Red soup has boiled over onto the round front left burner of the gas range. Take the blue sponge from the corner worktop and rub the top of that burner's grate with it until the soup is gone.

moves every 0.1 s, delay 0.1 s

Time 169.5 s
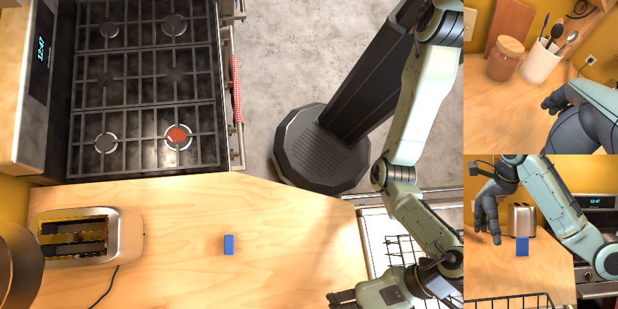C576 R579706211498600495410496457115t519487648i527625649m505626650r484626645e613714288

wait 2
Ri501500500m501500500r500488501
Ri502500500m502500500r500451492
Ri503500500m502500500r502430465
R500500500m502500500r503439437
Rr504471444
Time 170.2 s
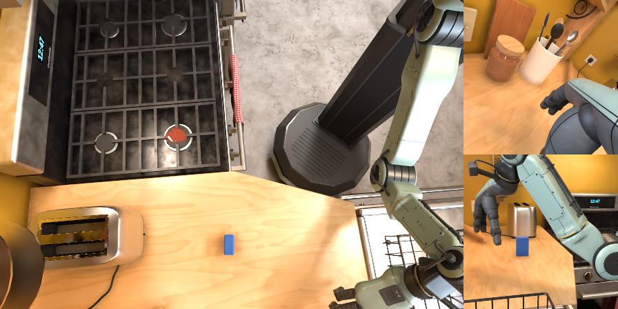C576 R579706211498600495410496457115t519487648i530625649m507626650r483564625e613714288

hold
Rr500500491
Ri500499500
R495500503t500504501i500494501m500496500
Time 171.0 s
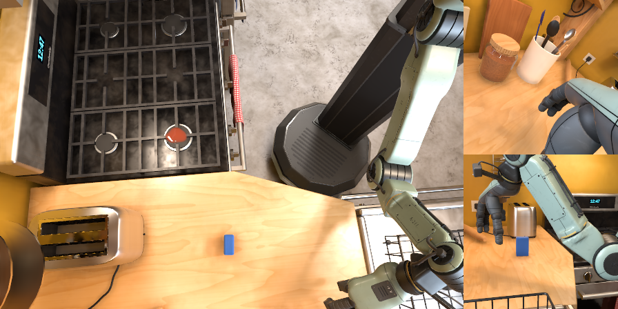C576 R572707214499600493409496459100t520496649i530613650m508617650r487548580e607716291

R455505522495507498500t500511500i500490500m500489500
R453505523494508498500t500511500i500489500m500489500
R453505522494509498500t500512500i500490500m500489500
R453505522495509498500t500509500i501496500m500495500
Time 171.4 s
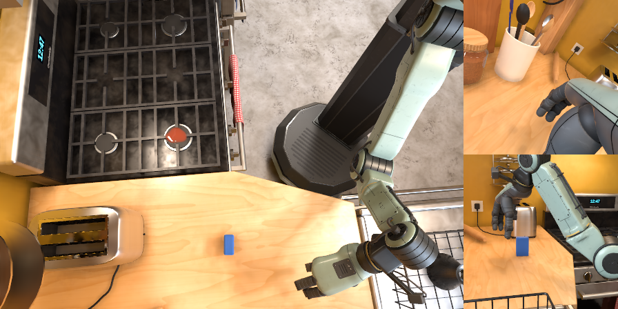C576 R554709222500599486405496469077t520507649i530602650m508605650r487548580e599719297

R453506522495509499500t500503500i501497500m500495500
R454506522494509499500t500503500i500499500m500497500
R454505522494509498500t500505500i500496500m500496500r500500498
R453505523494509498500t499500500i500499500m500499500r500500499
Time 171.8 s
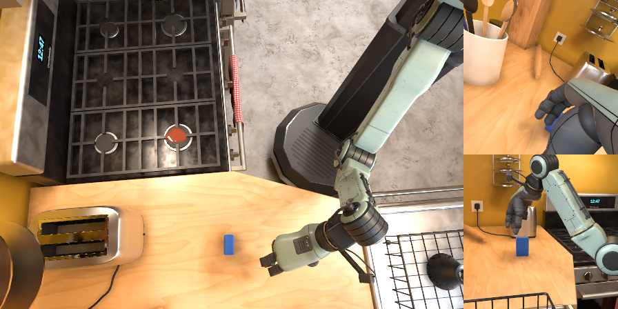C576 R531712233501597476401497484062t520515649i531596650m508597650r487548580e587722306

R453506523494508499500t500503500i500498500m500498500
R455507521495508499500t500499500i500501500m501500500r500500501
R457509520496508499500
R462511516496506500500
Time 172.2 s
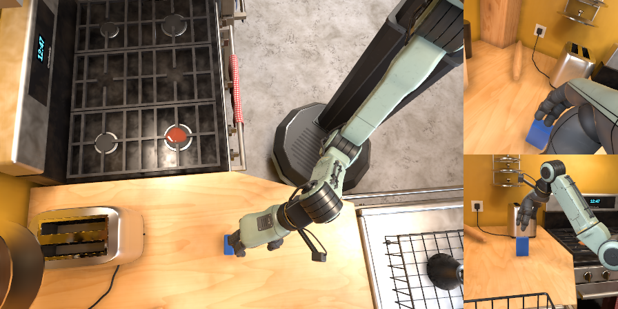C576 R513714241501595469400499495058t520518649i531594650m508595650r487548579e580723311

R469513512497504500500
R479512508498503500500m499500500
R487510504
R494506501
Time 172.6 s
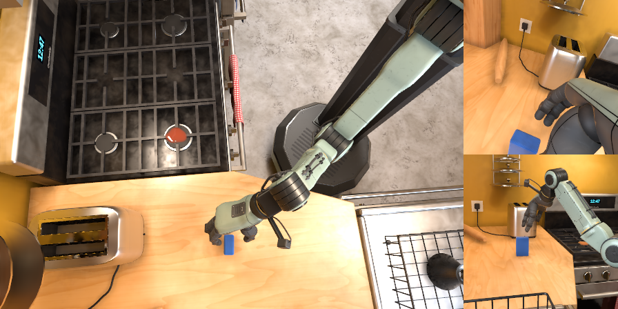C576 R499720247500594465400501502059t520517649i531595650m509596650r487549580e575723317

hold
hold
R501501500i500499500
R500509498t500504500i500496500m500496500
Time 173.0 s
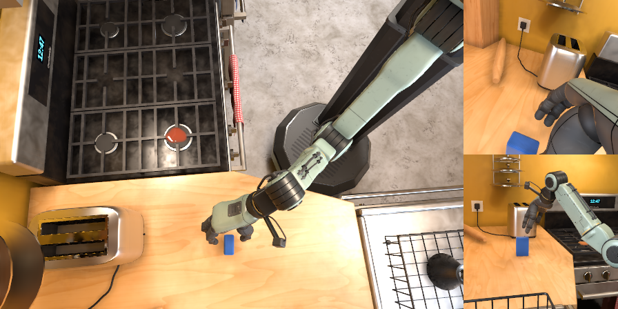C576 R497721247499594465400500502059t520517649i531595650m508596650r487549580e575724317

R500517495t500505500i500495500m500495500
R500526493500499500500t500505500i500495500m500495500
R500532493t500504500i500494500m500495500
R500532494t500504500i500494500m500495500
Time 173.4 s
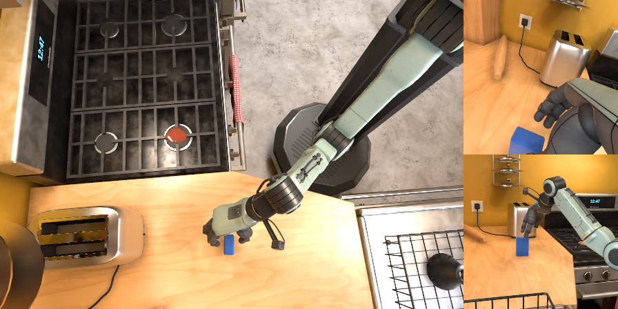C576 R497730245500594465400500501050t520521649i531590650m508591650r487549580e578727319

R501529494t500504500i500494500m500495500
R501522495t500504500i500494500m500495500
R501515497t500504500i500494500m500495500
R500508499t500504500i500494500m500495500
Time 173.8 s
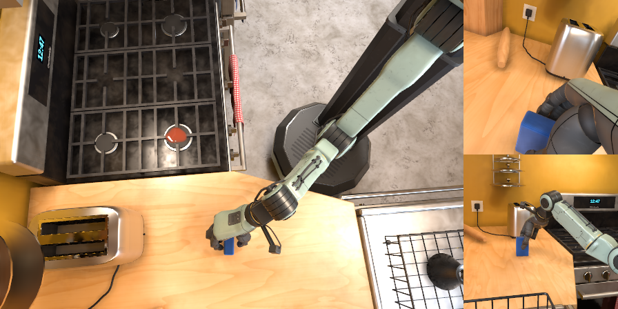C576 R497742243500594465400500501038t520526649i531582650m508584650r487548580e581729321

Rt500505500i500494500m500495500
Rt500505500i500494500m500495500
Rt500505500i500494500m501495500
Rt500506500i500493500m501495500
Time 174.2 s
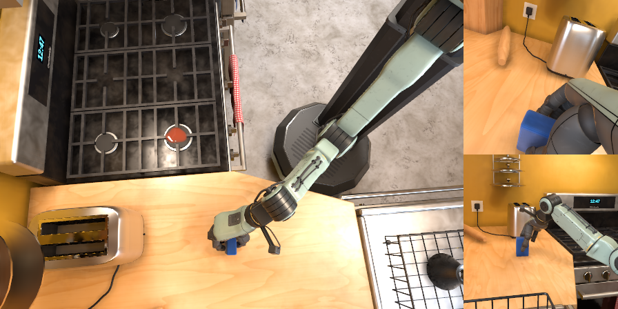C576 R497743242500594465400500501028t520530649i531576650m508579650r487548580e581729321

Rt500506500i500493500m500495500
Rt500507499i499492499m500494499
Rt500503499i499491499m500494499
Ri499491499m500494499
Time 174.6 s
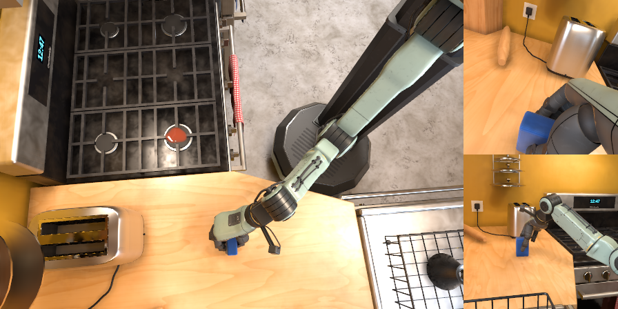C576 R497743242500594465400500501020t520533649i531570651m508574650r487548580e581729321

Ri500491499m500494499
Ri499491498m500494499
Ri499495498m500494499
Ri499497499m499494500
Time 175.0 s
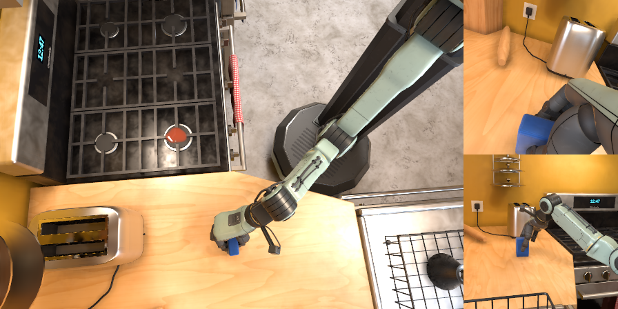C576 R497743242500594465400500501018t519530649i532564651m509569650r487548580e581729321

Rm499494499
Rm499493499
Rm500492499
Rt500506499i499496499m500497499
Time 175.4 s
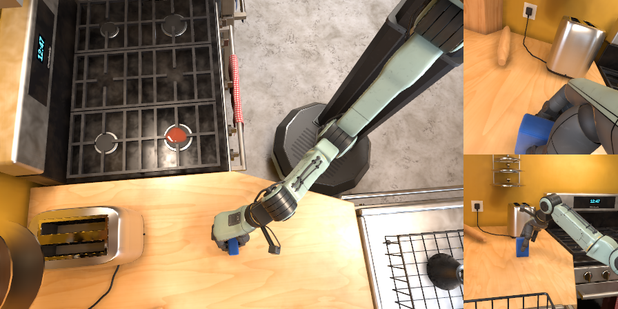C576 R497743242500594465400500501017t519530649i532565651m508566651r487548580e581729321

R500499500t501514497i498492497m500495496r500500499
R500492500t502522495i497488496m499492495r500500496
R499485502t502527493i496486495m499488494
R495477512500501500500r500500496
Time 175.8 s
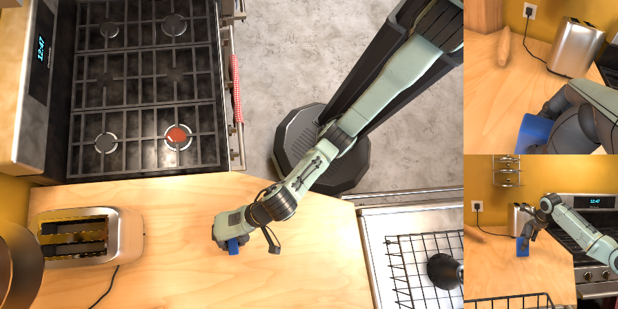C576 R497740242499594465400500501009t519534649i531562651m509564650r487549577e580729321

R492474525500503500500r500500497
R487480537500506500500t502522493i497488495m498490495r500500497
R483490546500509500500r500500497
R482497549500511499500i497487495r500501497
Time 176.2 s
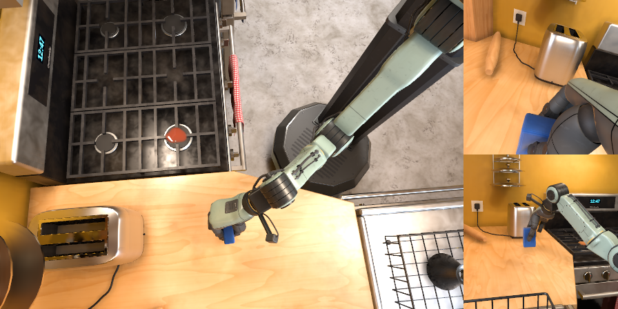C576 R492731255497593465400500508006t519537648i531561650m508562650r487549573e577729325

R482500549500513499500i497488495r500501497
R482500550501514500500r500501497
R483500550501514500500m499489495r500501497
R483500549501514500500
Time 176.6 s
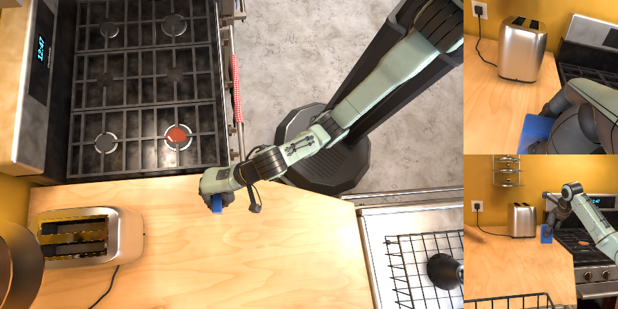C576 R484731277490593466404500528005t518537648i531560650m508563650r487550570e576731332

R482500549501514500500r499501498
R482501549501514500500t503522494r499502499
R482501549501514500500
R482500549500514500500
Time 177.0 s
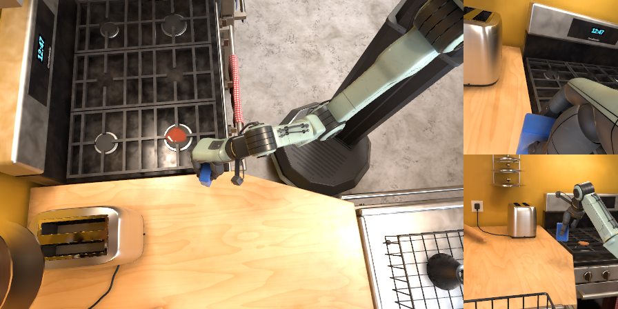C576 R477731297484593468411500545005t518537648i531560650m507562650r486551567e574732337

R482500549500513500500i496488495
R483500549501513500500
R483501548501512500500m500489494
R484510544501510500500
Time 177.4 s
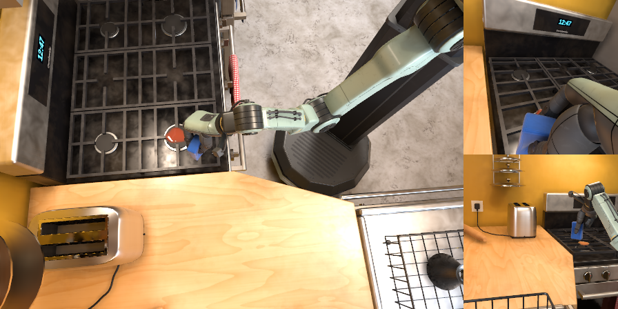C576 R469731319478593472422501562005t518537649i531561650m507562650r486552567e571732344

R485521540501508500500t503523493
R490529527
R496531513
R499526503
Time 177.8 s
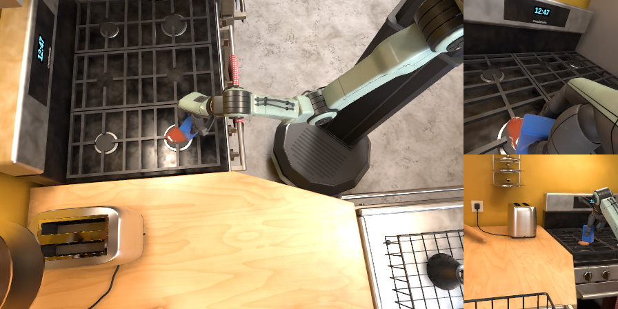C576 R463739336476594475429501571005t518537649i531561650m508562650r486552567e571733350

R500519500
R500510500
hold
R500505499
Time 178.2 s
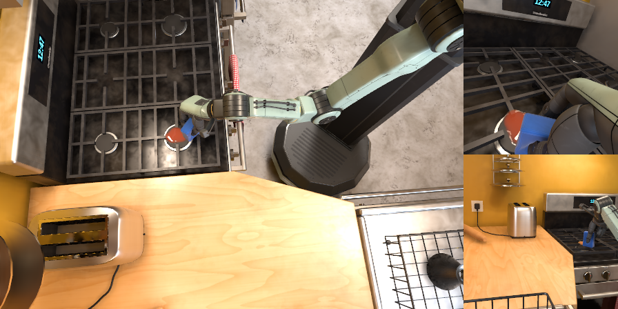C576 R463746337475594475429500571005t519537649i531561650m508562650r486552567e574735352

hold
R500504498500500500500
R492503491
R483501483
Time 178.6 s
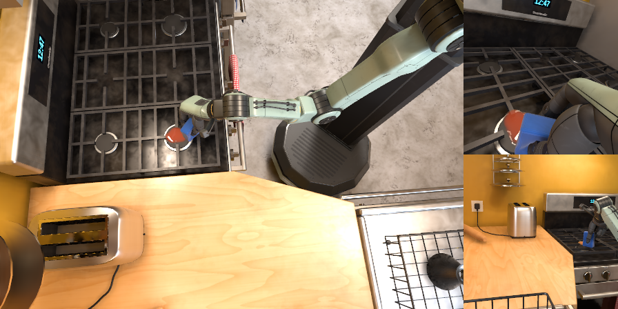C576 R462747337475593475429500571005t519537649i531561650m508562650r486552567e574735352

R475501475
R471502471
R472502472
R478502478
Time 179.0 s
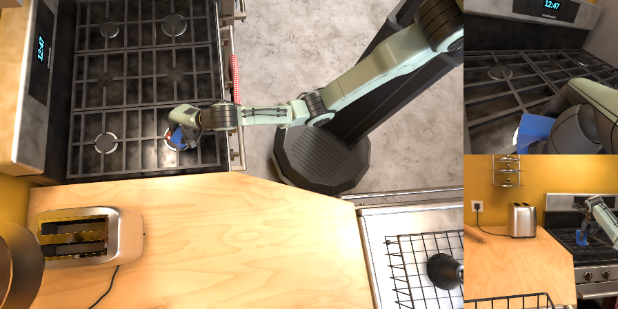C576 R451746327475594475429500571005t518537649i531561650m508561650r486552567e563728345

R494502495
R512502513
R524502526
R530503533
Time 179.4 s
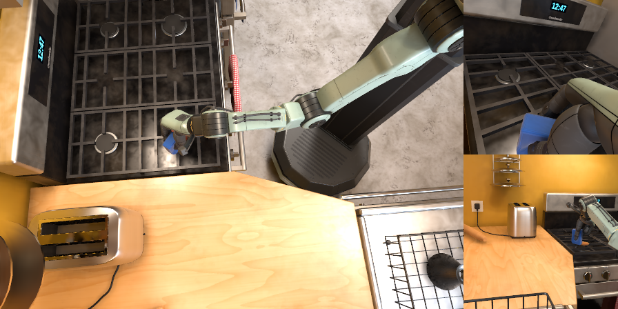C576 R451746327475593475429500571005t520537649i531561650m508561650r486552567e566730347

R528503532
R521503526
R503503507
R484503487
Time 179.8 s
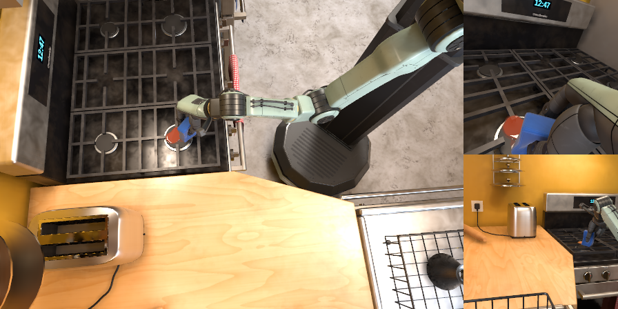C576 R461746339474593474429500571005t520537649i531561650m508561650r486552567e573735352

R471503475
R464503469m499490495
R465502470
R472502476
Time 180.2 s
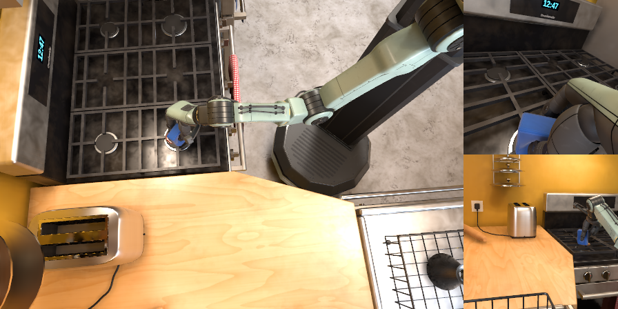C576 R448746329475594475429500571005t519537649i531561650m508561650r486552567e561726346

R492502495
R512501516
R525502531
R530503537
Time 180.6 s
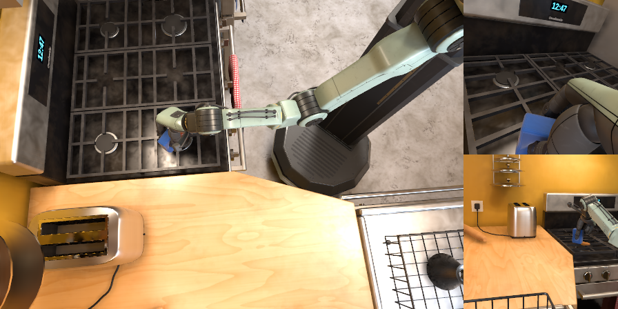C576 R447746330475593475429500571005t520537649i531561650m508561650r486552567e564728348

R529503535i497487495
R523503529
R504503510
R483503489
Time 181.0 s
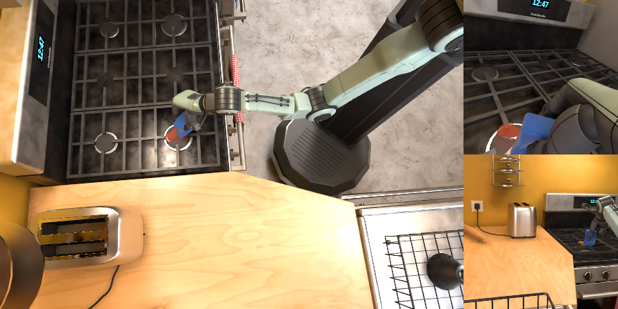C576 R457746344474593474430500571005t520537649i532561650m508562650r486552567e571734354

R468503475
R462503468m499489495
R464502469
R471501475
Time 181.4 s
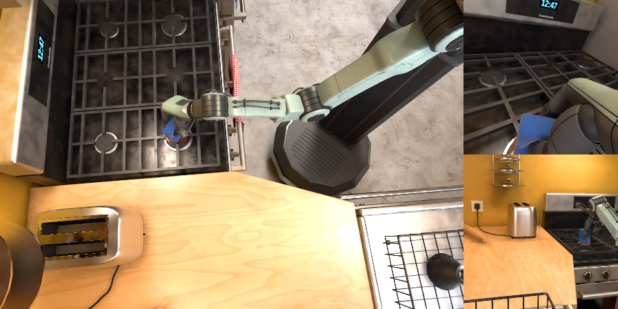C576 R444746334476594475429501571004t518537649i532560650m509562650r486552567e558724348

R491501495t503523493
R511502516
R524502530
R530503536
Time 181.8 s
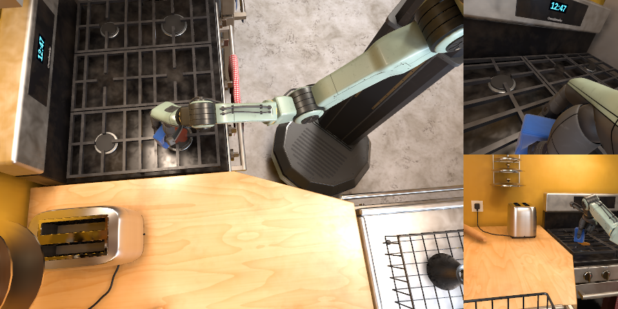C576 R441746333475594475429500571005t519537649i532560650m509562651r486552567e558724348

R529503534t502524493
R523503527
R505503509
R485503490m497488494
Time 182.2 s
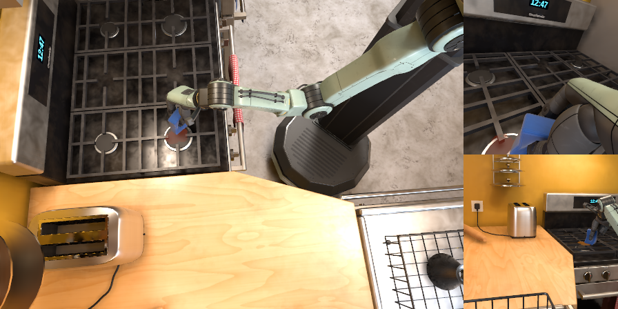C576 R453746347474593474429500571005t520537649i532561650m509562651r486552567e567732355

R472503477
R467503470
R469502470
R475502476
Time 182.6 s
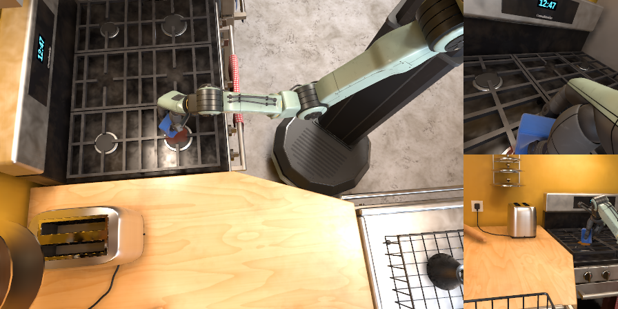C576 R441746338476594475429501571004t519537649i532560650m506561651r486552567e557723349

R492502493
R511502511
R523502523
R528503529
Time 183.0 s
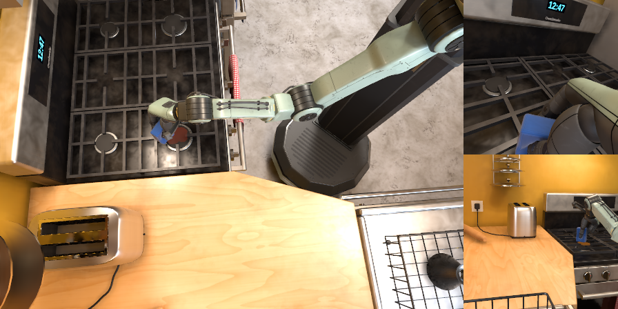C576 R440746338475594475429500571004t520537649i532561650m506561651r486552567e559725351

R526503527
R522503522
R514503513
hold
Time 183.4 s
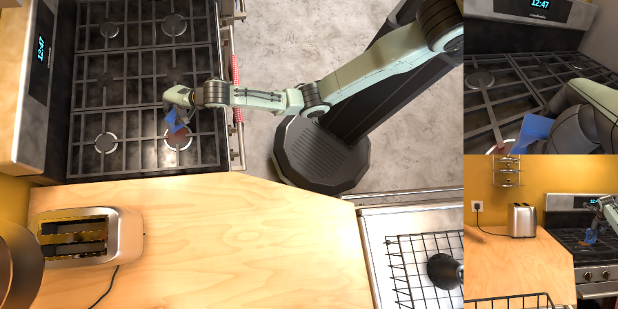C576 R450746348474593475429500571004t521537649i532561650m506561651r486552567e566731356

hold
hold
R492502491
R483502482
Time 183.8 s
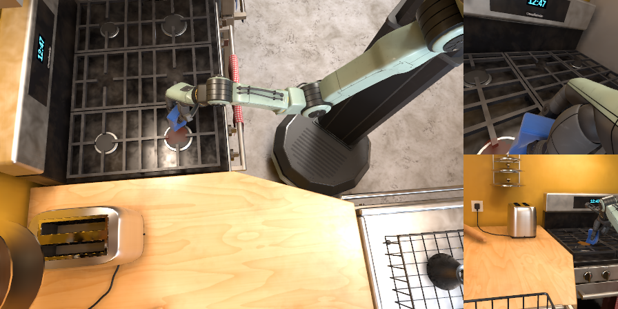C576 R450746348474593475430500571004t521537649i532561650m506561651r486552567e565730355

R476503474
R472503469
R474502470
R481502477
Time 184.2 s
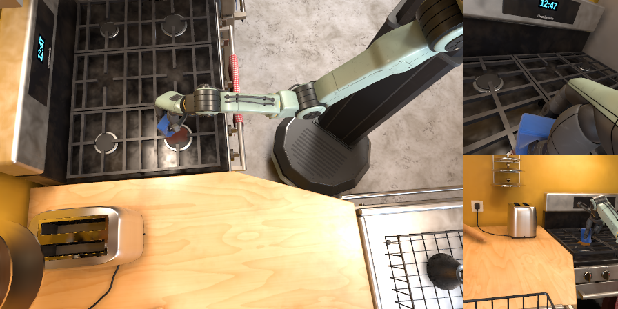C576 R441746339475594475429500571004t519538649i532561650m506561651r486552567e558725351

R499502494
R517502512
R528502523
R533503529
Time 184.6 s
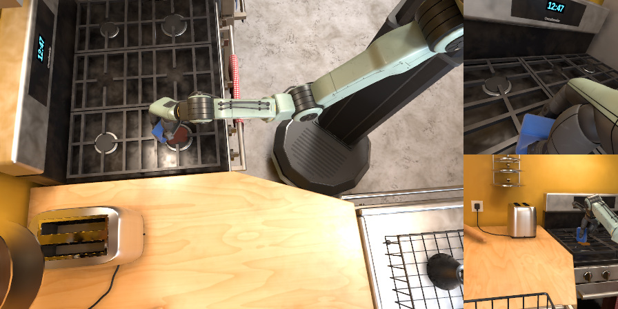C576 R441746338475593475429500571004t520537649i532561650m506561651r486552567e560726351

R532504527
R525504519
R506503500
R487503482
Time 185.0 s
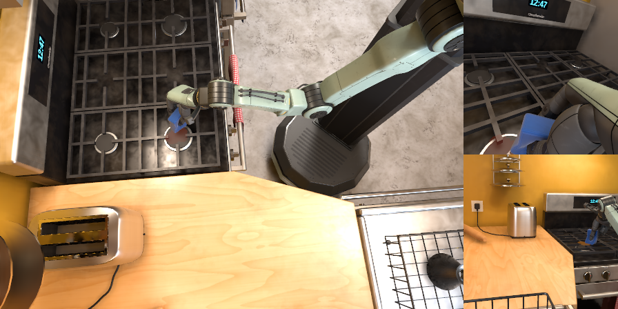C576 R453746347474593474429500571004t521537649i532561650m506561651r486552567e567732355

R475503469
R470503462
R472502464
R480502471
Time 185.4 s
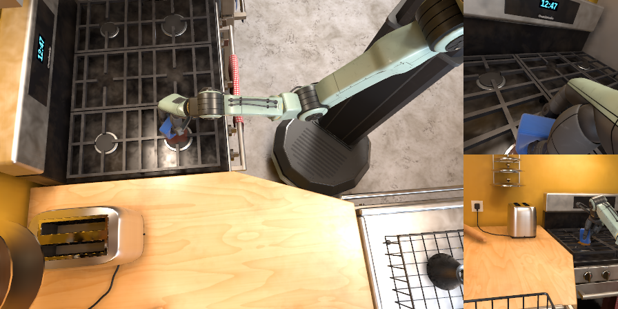C576 R443746336475594475429500571004t519538649i532561650m506561651r486552567e560726350

R500502490
R520502512
R533503525
R538503530
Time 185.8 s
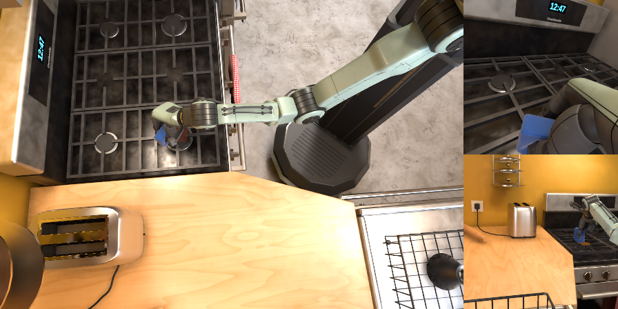C576 R444746334475593475429500571004t520537649i532561650m506561651r486552567e562728349

R536503528
R528504520
R508504500
R488503480
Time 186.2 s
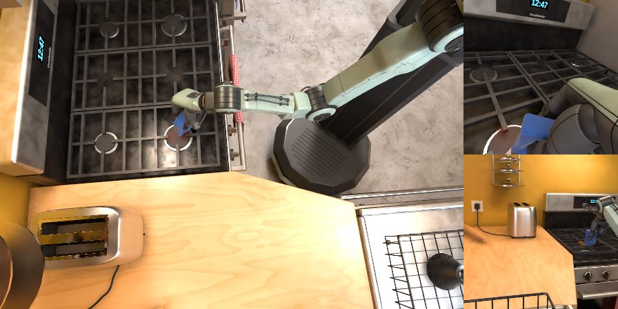C576 R457746344474593475430500571004t520537649i532561650m506561651r486552567e571734354

R475503467
R470503461
R472502462
R479502470
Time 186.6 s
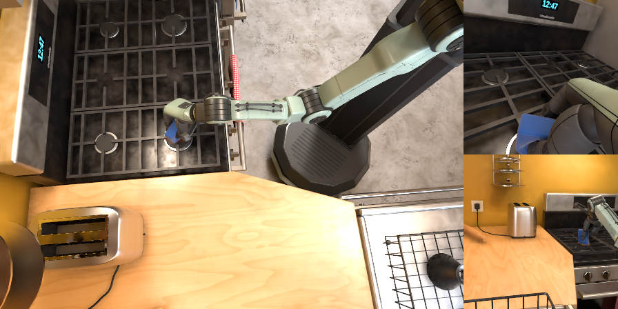C576 R446746330475594475429500571004t519538649i532561650m506560651r486552567e561726346

R499502490
R519502510
R532503524
R537503529
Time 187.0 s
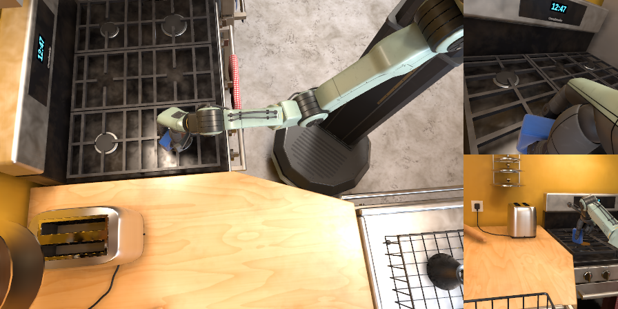C576 R447746328475594475429500571004t520537649i532561650m506561651r486552567e562727346

R534503528
R526504521
R507503502
R489503483
